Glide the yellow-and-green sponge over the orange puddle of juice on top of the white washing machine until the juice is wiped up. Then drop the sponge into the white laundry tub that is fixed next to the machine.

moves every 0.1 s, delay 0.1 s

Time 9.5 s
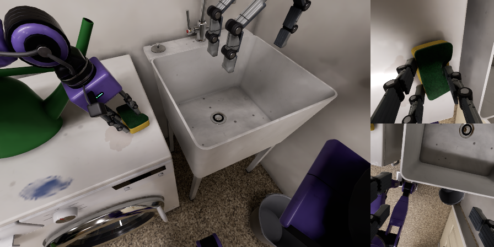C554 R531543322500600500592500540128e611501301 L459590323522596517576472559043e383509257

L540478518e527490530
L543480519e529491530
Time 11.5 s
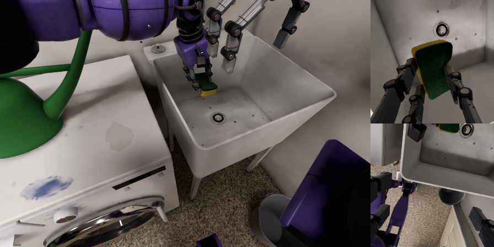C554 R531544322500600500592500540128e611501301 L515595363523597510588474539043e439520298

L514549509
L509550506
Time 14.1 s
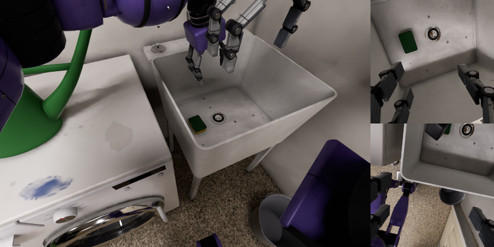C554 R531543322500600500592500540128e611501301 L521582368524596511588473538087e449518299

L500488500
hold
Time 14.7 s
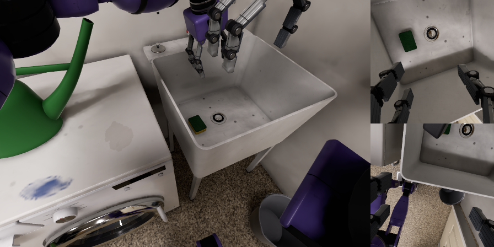C554 R531543322500600500592500540128e611501301 L521578368524596511588473538087e449515299

hold
hold
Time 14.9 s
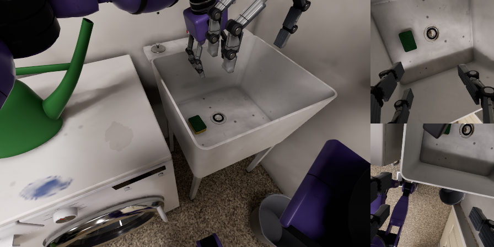C554 R531543322500600500592500540128e611501301 L521578368524596511588473538087e449515299

hold
hold
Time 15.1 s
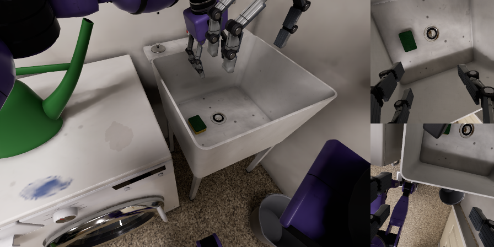C554 R531543322500600500592500540128e611501301 L521578368524596511588473538087e449515299

hold
hold
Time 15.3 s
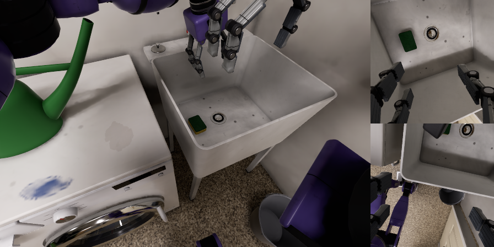C554 R531543322500600500592500540128e611501301 L521578368524596511588473538087e449515299

hold
hold
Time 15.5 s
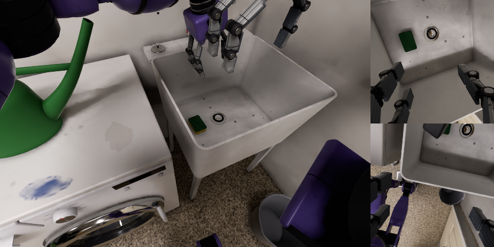C554 R531543322500600500592500540128e611501301 L521578368524596511588473538087e449515299

hold
hold
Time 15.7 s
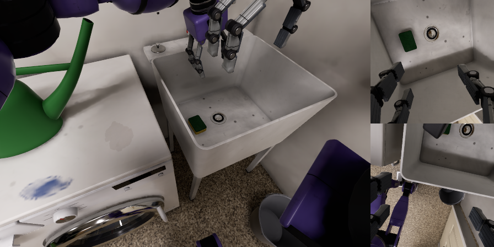C554 R531543322500600500592500540128e611501301 L521578368524596511588473538087e449515299

done
